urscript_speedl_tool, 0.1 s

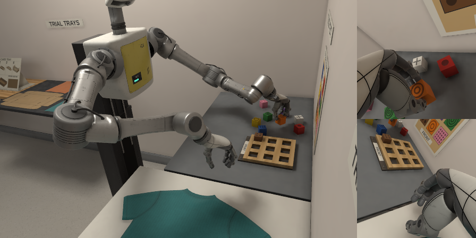R 83 616 786, -2 100 1, 96 1 27, 38, tips 14 24 134, 25 78 136, 7 78 136, -11 79 131. L 451 675 1193, 3 100 1, -90 3 -43, 31, tips 15 -28 134, 25 -75 135, 7 -76 135, -11 -71 131. Base. Camera 1528, -5 47 88, 99 11 0

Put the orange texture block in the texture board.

speedl(in_tool([0.000, 0.000, 0.000, 0.00, 0.00, 0.00]), a=5) # right
rq_move(161) # right
set_thumb([0.000, 0.000, 0.000]) # right
set_index([0.000, 0.000, 0.000]) # right
set_middle([0.000, 0.000, 0.000]) # right
set_ring([0.000, 0.000, 0.000]) # right
speedl(in_tool([0.025, 0.066, -0.096, 0.00, 0.01, 0.26]), a=5) # left
rq_move(216) # left
set_thumb([0.000, 0.000, 0.000]) # left
set_index([0.000, 0.000, 0.000]) # left
set_middle([0.000, 0.000, 0.000]) # left
set_ring([0.000, 0.000, 0.000]) # left
set_base([0.000, 0.000, 0.00])
